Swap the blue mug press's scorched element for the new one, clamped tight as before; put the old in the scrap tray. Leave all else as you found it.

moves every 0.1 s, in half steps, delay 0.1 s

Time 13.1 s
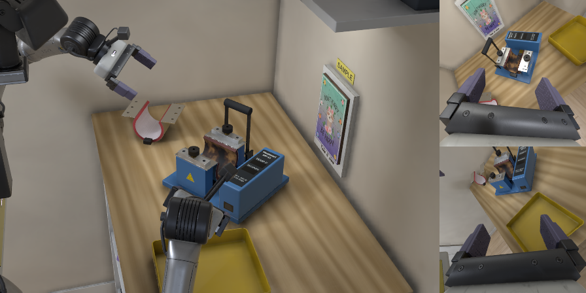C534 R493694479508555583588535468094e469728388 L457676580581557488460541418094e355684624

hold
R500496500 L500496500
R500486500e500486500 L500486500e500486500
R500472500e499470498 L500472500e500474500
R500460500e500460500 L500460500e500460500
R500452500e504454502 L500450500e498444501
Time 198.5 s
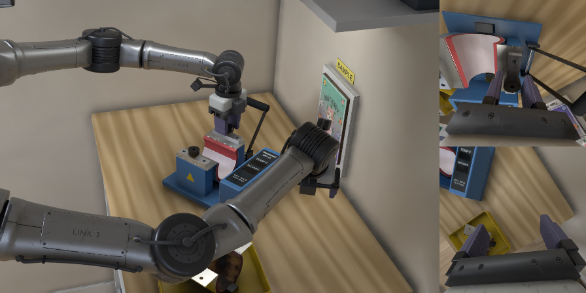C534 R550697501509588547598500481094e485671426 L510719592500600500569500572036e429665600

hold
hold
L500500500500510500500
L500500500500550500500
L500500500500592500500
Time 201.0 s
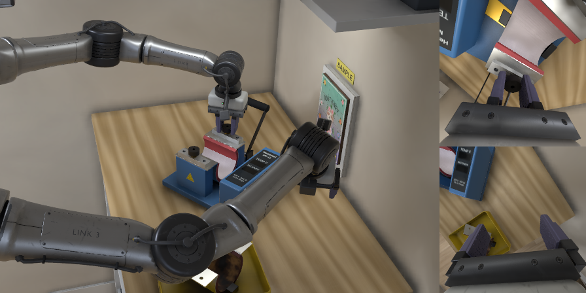C534 R550698501509588547598500481094e485671426 L510719592500600500404500529028e429661600

L500502504500614500500
L500502504500606500500
L500502504500566500500e504492500
hold
L502502503500504500500
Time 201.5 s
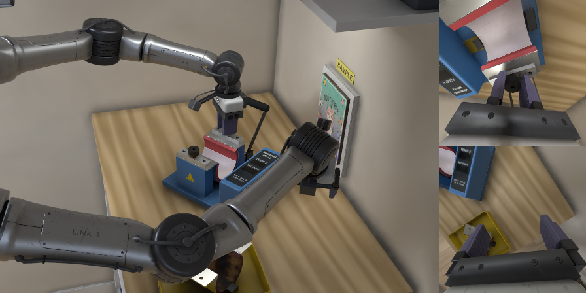C534 R549697501509588547598500481094e485671426 L509719592500600500468500595028e429659601

hold
hold
L502502503500498500510
L502502503500498500509
hold
hold
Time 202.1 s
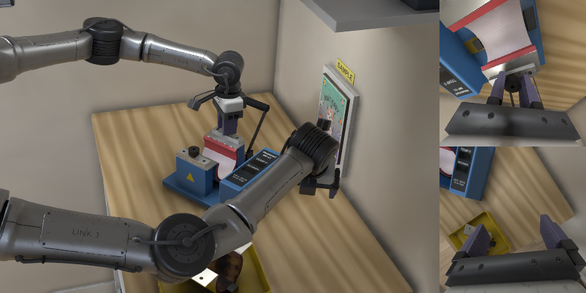C534 R549698501509588547598500481094e485671426 L509720592500600500468500595032e429659601

L500500500500490500500
L499500498500450500500
L500500500500408500500
L500500500500390500500
L500500500500386500500
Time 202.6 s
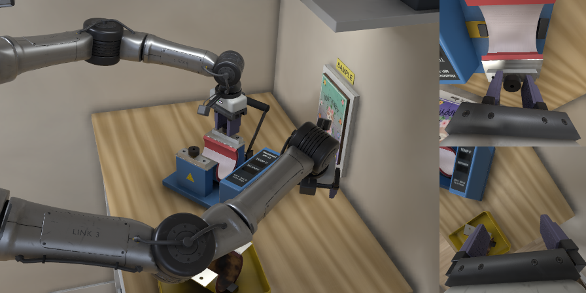C534 R550697501509588547598500481094e485671426 L510720592500600500436500577037e429659600

L500500500500386500500
L500500500500386500500
L500500500500386500500
L500500500500384500500
L500500500500386500500
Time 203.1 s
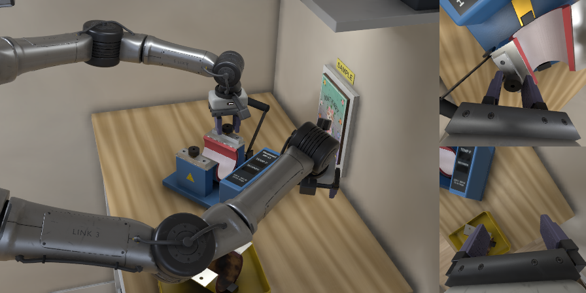C534 R550697501509588547598500481094e485671426 L510720592500600500402500480037e429661600

L500500500500386500500
L500500500500386500500
L500500500500386500500
L500500500500386500500
L500500500500384500500
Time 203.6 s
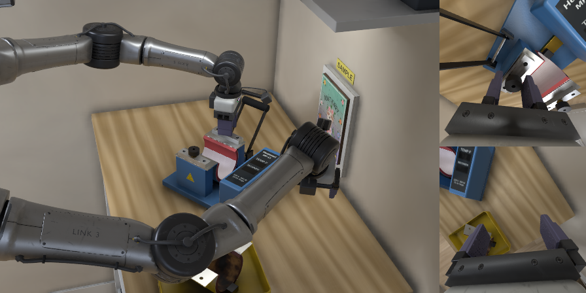C534 R550697501509588547598500481094e485671426 L510720592500600500484500401037e429662600

L500500500500386500500
L500500500500386500500
L500500500501386502500
L499500498501386502500e502498499
L499500498500386500500
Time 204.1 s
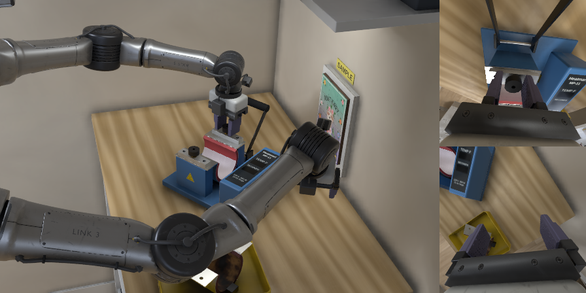C534 R549697501509588547598500481094e485671426 L510720592499600500573500432037e429663600

L500500500500386500500
L500500500500386500500
L500500500500386500500
L500500500500384500500
L500500500500392500463
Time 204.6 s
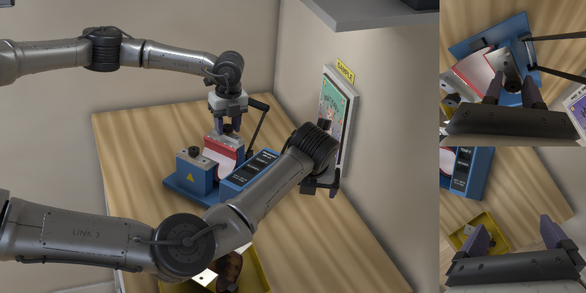C534 R550697501509588547598500481094e485671426 L510720592500600500594501533037e429664600

L500500500500434500500
hold
hold
L500500500500500500500
hold
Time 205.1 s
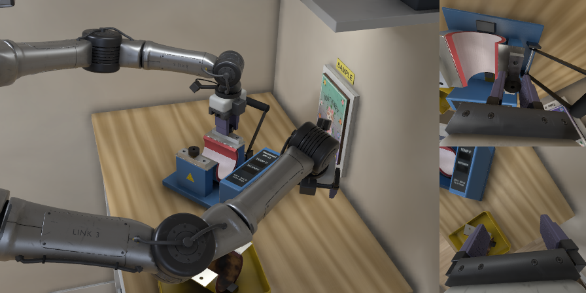C534 R550697501509588547598500481094e485671426 L509720592500600500566501575029e429665600

L500500500500508500500
L500500500500548500500
L500500500500592500500
L500500500500610500500
L500500500500614500500
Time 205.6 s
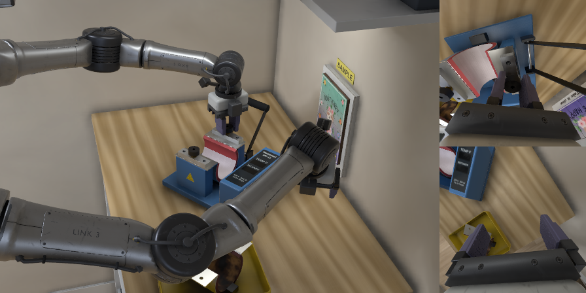C534 R550697501509588547598500481094e485671426 L510720592500600500593500537028e429665600

L500500500500616500500
L500500500500614500500
L497500499500614500500
L497500499500614500500
L497500499500614500500
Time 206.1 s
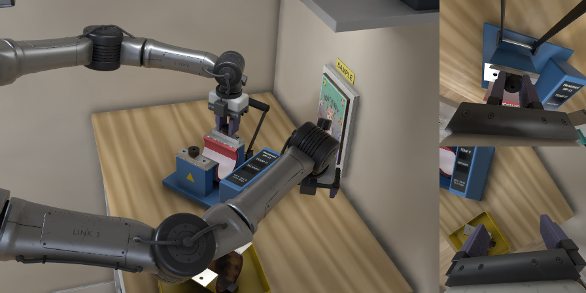C534 R550697501509588547598500481094e485671426 L510720592500600500576500435028e429663600

L497500499500616500500
L498500501500614500500
L497500502500614500500
L497500502500614500500
L497500502500614500500
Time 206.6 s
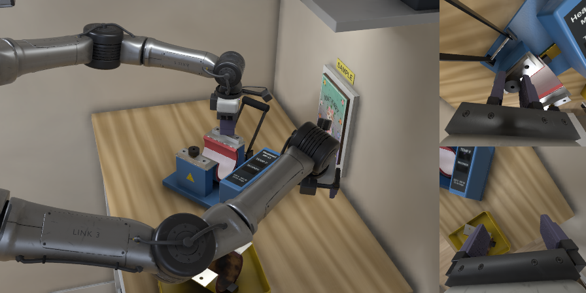C534 R550697501509588547598500481094e485671426 L510720592500600500478500403028e429662600

L497500502500614500500
L498500504500614500500
L498500504500616500500
L498500504500614500500
L498500504500614500500
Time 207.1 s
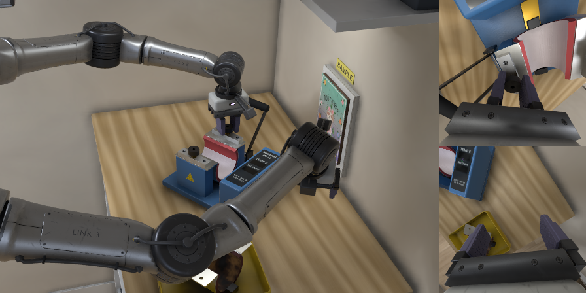C534 R550697501509588547598500481094e485671426 L510720592500600500403500475028e429661600

L499500506500614500500
L500500504500614500500
L500500504500614500500
L500500504500614500500
L500500504500606500500
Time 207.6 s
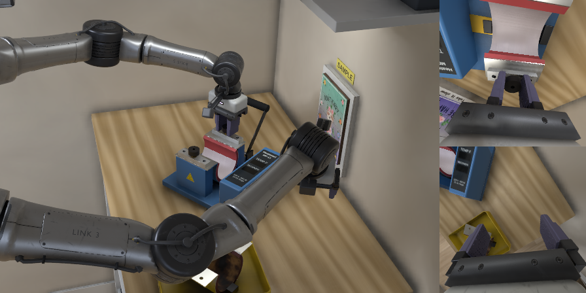C534 R549698501509588547598500481094e485671426 L509720592500600500426501567028e429660600

L500500504500566500500
L502500503500522500500
hold
hold
L502500503500500500510
L502500503500500500509
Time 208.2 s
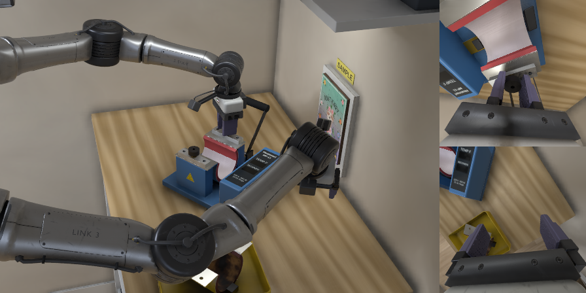C534 R549698501509588547598500481094e485671426 L509720592500600499468501595028e429660601

hold
hold
L499500498500490500500
L499500498500450500500e503494501
L500500500500408500500
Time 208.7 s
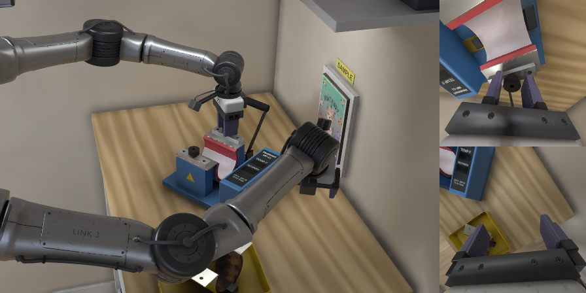C534 R550697501509588547598500481094e485671426 L510720592500600500466500594037e429660600

L501500502500390500500
L500502500500386500500
L500500500500384500500
L500500500500384500500
L500500500500386500500
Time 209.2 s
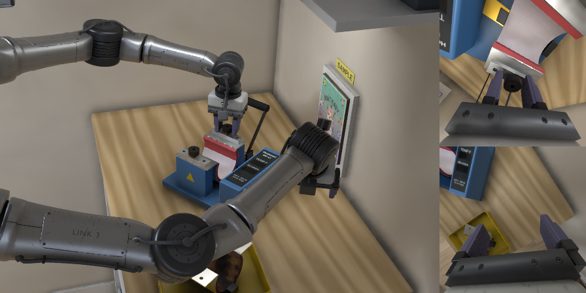C534 R549698501509588547598500481094e485671426 L510720592500600500403500523037e429660600

L499500498500386500500
L500500500500386500500
L500500500500386500500
L500500500500386500500
L500500500500386500500
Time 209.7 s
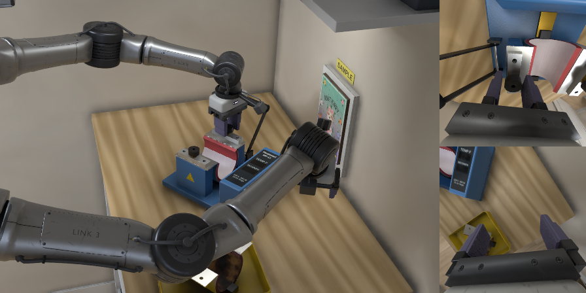C534 R550697501509588547598500481094e485671426 L510720592500600500427500431037e429661600

L500500500500386500500
L500500500500386500500
L500500500500386500500
L500500500500386500500
L500500500500384500500
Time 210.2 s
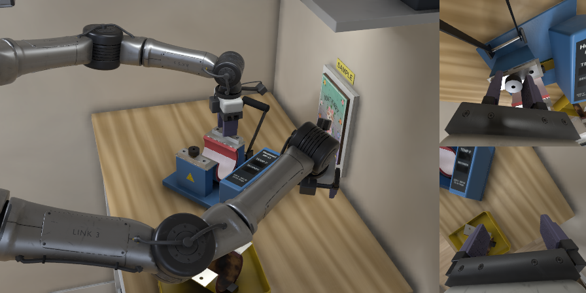C534 R550697501509588547598500481094e485671426 L510720592500600500527500404037e429663600

L500500500500386500500e500498500
L500500500500386500500
L500500500500386500500
L497502499501384502500
L500500500500384500500
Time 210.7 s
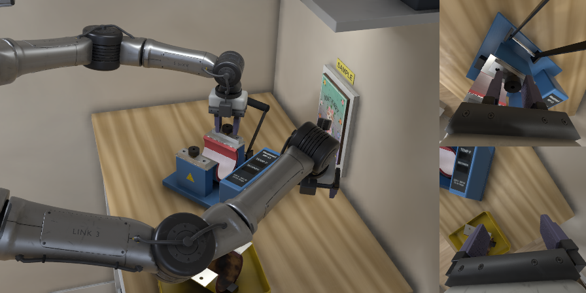C534 R550697501509588547598500481094e485671426 L510720592500600500599500490037e429664600

L501498502500386500500
L500500500500394500463
L499500498500434500500
L499500498500478500500
L501500502
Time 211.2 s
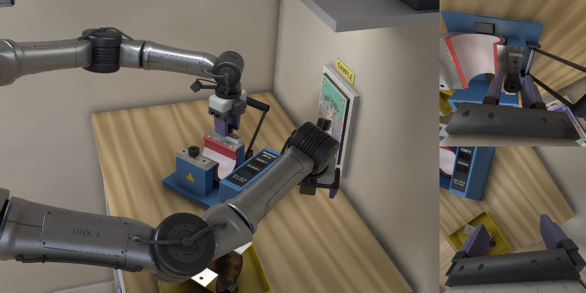C534 R549698501509588547598500481094e485671426 L509720592500600500567500574031e429665600

hold
L500500500500500500500
L500500500500508500500
L500500500500548500500
L500500500500590500500
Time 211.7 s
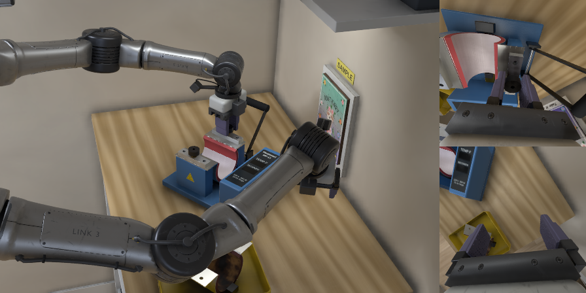C534 R550697501509588547598500481094e485671426 L509720592500600500571500570028e428665600

L500500500500608500500
L500500500500610500500
L500500500500610500500
L500500500500612500500
L498500501500612500500
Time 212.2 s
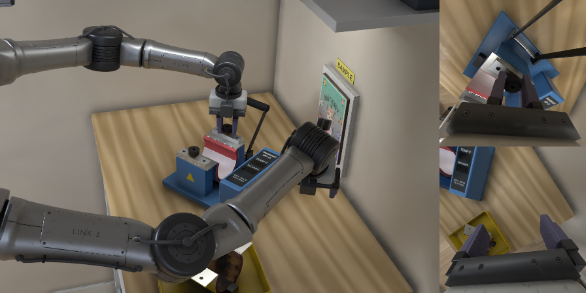C534 R550697501509588547598500481094e485671426 L510720592500600500599500487028e429664600

L498500501500612500500
L498500501500612500500
L498500501500612500500
L498500501500610500500
L498500501500612500500
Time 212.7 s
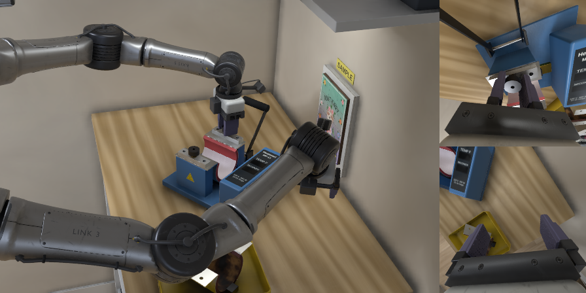C534 R550697501509588547598500481094e485671426 L510720592500600500527500404028e429663600

L497500502500612500500
L497500502500612500500
L497500502500612500500
L498500504500612500500
L498500504500610500500
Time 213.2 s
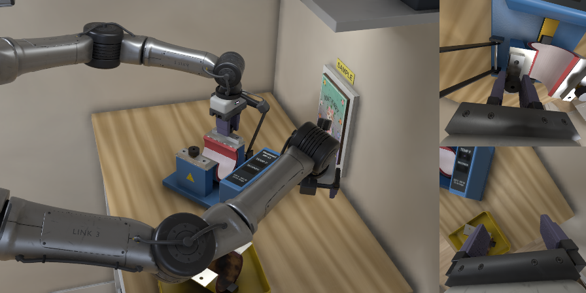C534 R550697501509588547598500481094e485671426 L510720592500600500429500430028e429662600

L498500504500610500500
L498500504500612500500
L498500504500612500500
L499500503500612500500
L500502504500612500500
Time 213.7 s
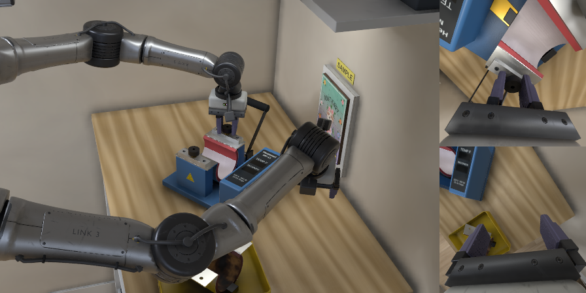C534 R550697501509588547598500481094e485671426 L510720592500600500404500528028e429661600

L500502504500612500500
L500502504500604500500
L499502503500568500500
hold
hold
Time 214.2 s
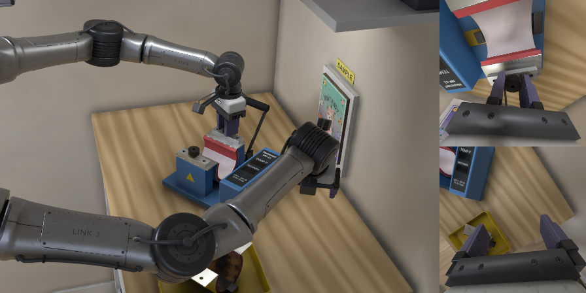C534 R550697501509588547598500481094e485671426 L510720592500600499453500588029e429660600

hold
L498500501500504500518
hold
hold
hold
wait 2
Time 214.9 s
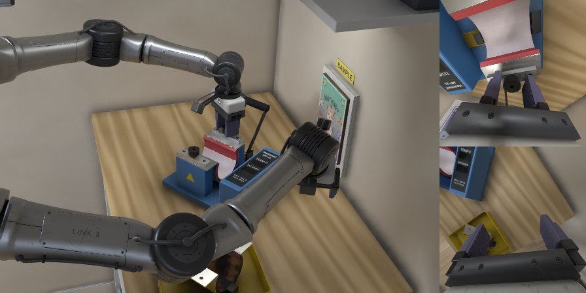C534 R549697501509588547598500481094e485671426 L510720592500600500454500589041e429660600

hold
hold
R494504509500502500500 L500492500
R485508521500506500500 L501476502502498499500
R469516541500512500500 L504462507503486493500
R453526563500520500500 L510458512504468488500
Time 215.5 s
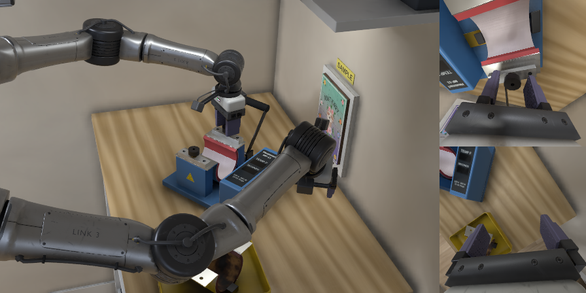C534 R548698503510588547598500479094e485672427 L510718592500600500454500589047e429659601

R440532581500526500500e481540533 L516466518505450482504
R436534586502528499500 L522480524505432475500e487486513
R435534587502528499500 L526488526503422467500
R433534585500528500500 L527492528501420464500
R436534586500528500500 L527492528495422463500
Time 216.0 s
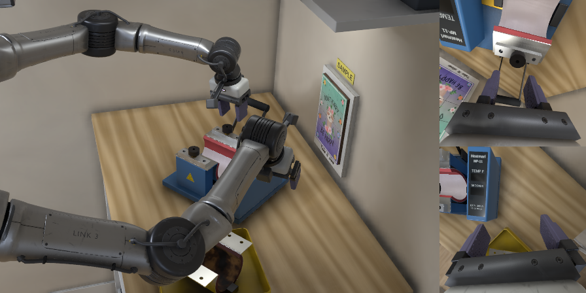C534 R532707524521587544590500457094e480681436 L515710598518598509417510555047e426655604

R437534583502526499500 L527492528490424459500
R447526569502522499500 L526492529486424456500
R464518547500516500500 L526492529484426456500
R481512526500508500500 L528490525480430454500
R492504510 L526490526476434451500
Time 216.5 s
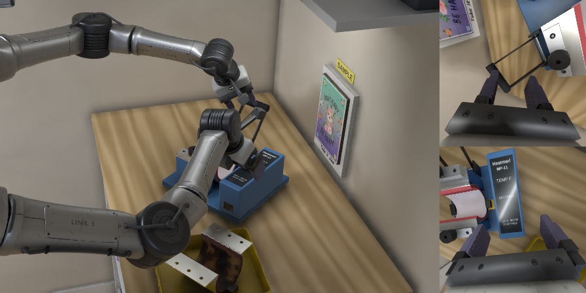C534 R517714544531587538579500438094e473685451 L522708606543587524413547485051e422658607

L522492524476442456500
L516492518480456465500
L511494510488474477500
L503498505
L501500502499498498500
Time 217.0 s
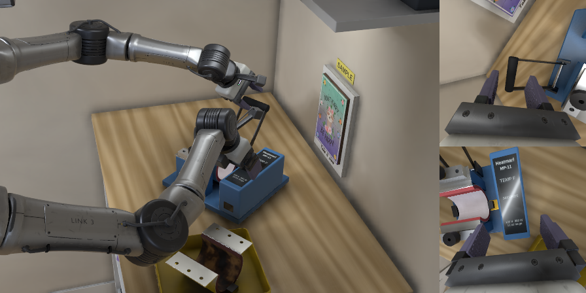C534 R516715545531587538578500437094e472686452 L527706611558575533449564443051e420663607

hold
L500500500
R502508499 L502508503
R501520497498502501500 L508518512
R500536496 L515530519
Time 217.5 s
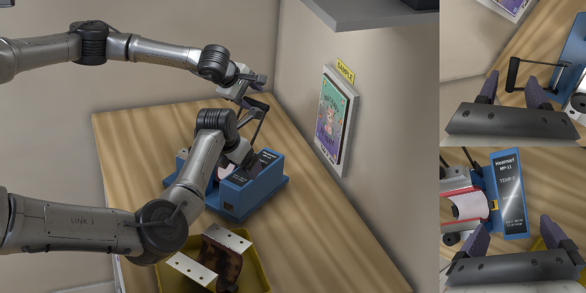C534 R516715545531587538578500438094e472686452 L527706611559574533452565441051e420664607

R499548498499500503500 L523542525
R501554497 L523544525
R501552497 L518534521
R499546498 L510522515500498500500
R500538500 L504508507
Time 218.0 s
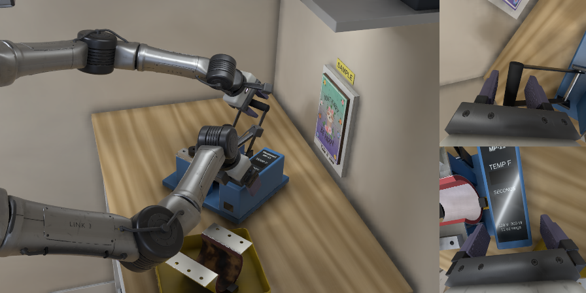C534 R516727544530588537578500437094e469690452 L532715617559574533452565441051e425668602

R500524500500500500460 L501500502500500500460
R500510500500500500460 L500498500500500500460
R500502500500500500460 L500500500500500500460
R500500500500500500460 L500500500500500500460
R500500500500500500460 L500500500500500500462
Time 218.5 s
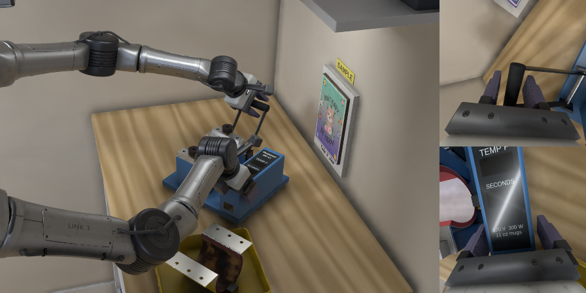C534 R516734544530588537578500437079e468692453 L533717619558574533452565440038e426668601

R500500500500500500460
R503498498500502500490
R503500498500502500490
R503500498500500500490 L497496495
L490488485
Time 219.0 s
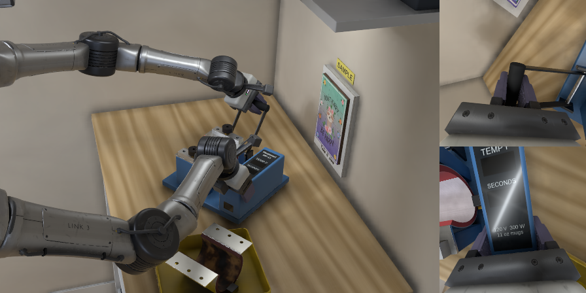C534 R515734544530588537578500437065e468692453 L533717619558574533452565441021e426668601

L480478472
L472470456
L470470446
L467474441
L464480440
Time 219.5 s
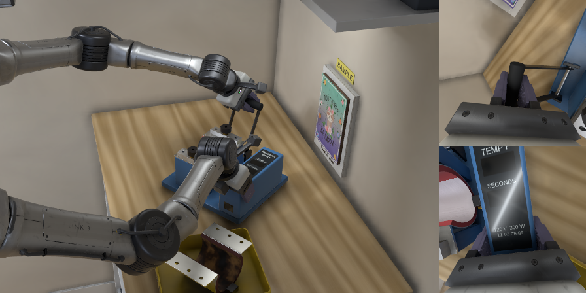C534 R515734544529588538579500439065e468692452 L527712613558573535454565440022e420667606

L464488440
L468494442
L470500446
L476506456
L488508470
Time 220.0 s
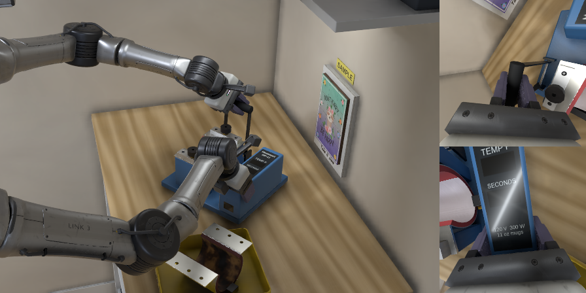C534 R515734544529588538579500439065e468692452 L520709604559573536454566441022e414666610

hold
hold
L503510486495504503529
R503500498500506500529 L508508495
hold
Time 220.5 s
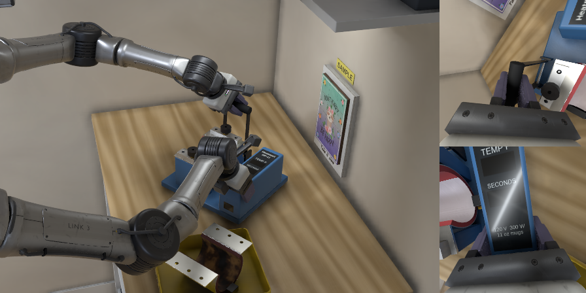C534 R515734544529588538579500439065e468692452 L519709602558574534453565440023e414666610

L506504501
hold
hold
hold
hold
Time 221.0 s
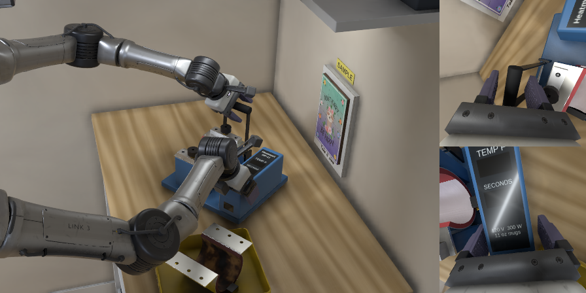C534 R516734544530588537578500437090e468692452 L520710602558574532452564440051e415666609

hold
R500496500 L499498498
R500480500e500498500 L492486491
R499460498 L483468480
R495436492 L470448467
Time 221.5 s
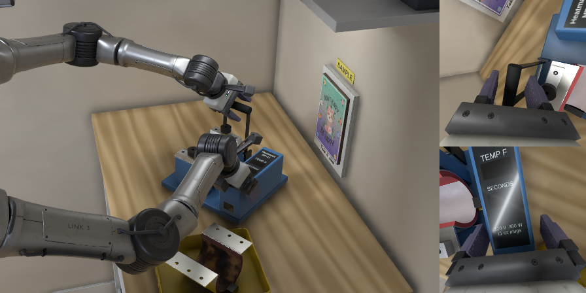C534 R516731544530588537577500437094e468692453 L518707601558574532452564440051e414666610

R490418480 L454434458500500500540
R477422460 L439432456500500500540
R463438438 L426438459500500500540e464466525
R454448425 L421444462499500503540e460466526
R453450423 L424448466499500503535
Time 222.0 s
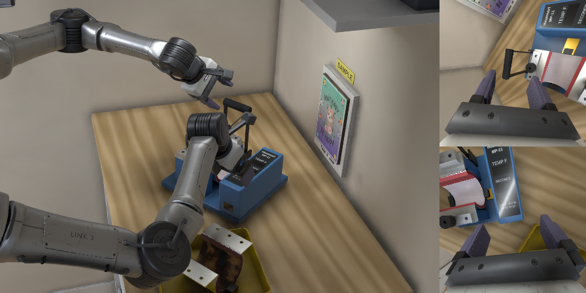C534 R509712533531588537577500437094e473690442 L503691589559574533452564440064e407659615

R456452424 L441458474
R456456428 L458472482
R466466443 L479486490
R478476462
R488488481 L501498502
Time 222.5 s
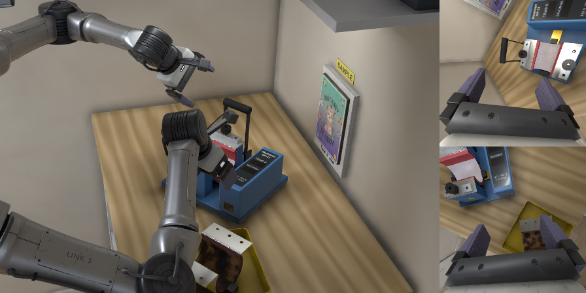C534 R499700516531587537577500437094e476691424 L491682584558575532452564440094e400654619

hold
hold
hold
R508508512 L513510506500500500460
R516514528 L527520513498500501460
R528524548500498500500e494502542 L548532524498498501460
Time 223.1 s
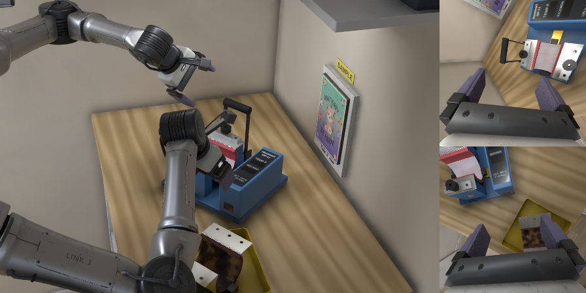C534 R498699514530588537577500437094e476691423 L491682584558575532452564440094e400655619

R538532563 L565544535498498501500
R543540575502498499500 L571550537497498502461
R546542580502498499500 L570550536
R545540578 L555538527
R541536571502498499500 L535524518500500500500
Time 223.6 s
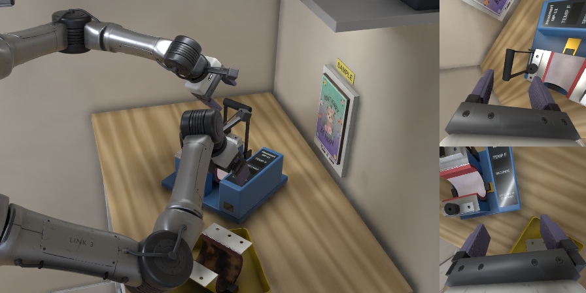C534 R509709532529588538578500438094e474690439 L509695593556577531451561437062e409660614

R530528554 L515510509
R520518535 L506502501
R510508515 L500500500499500498500
L500500500
hold
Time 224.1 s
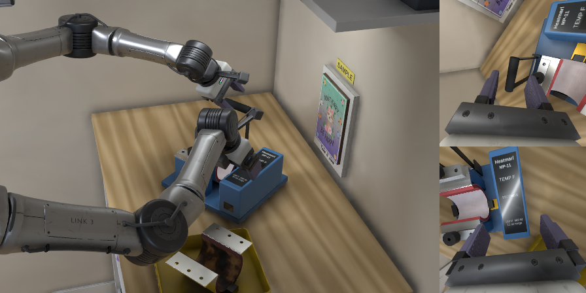C534 R516715545529588538579501439094e472686452 L514698596556577531451561437050e412661612

hold
R500514500 L507512507
R500528500 L512526516
R498542501 L517540523
R498550501 L520546528499500503500
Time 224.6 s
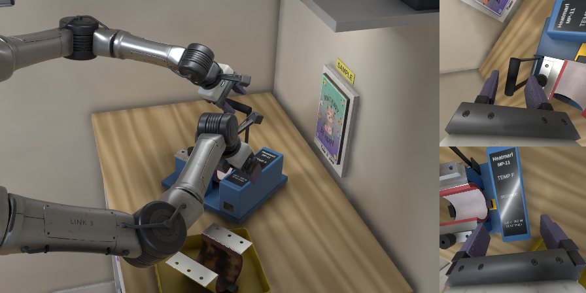C534 R516719545530587539579500439094e471687452 L516702598556577531452561437050e412662612

R499554498499498498500 L518542524
R501552497 L514530517
R499544498 L508514509
R500532500500500500460 L502504503500500500460
R500518500500500500460 L500500500500500500460
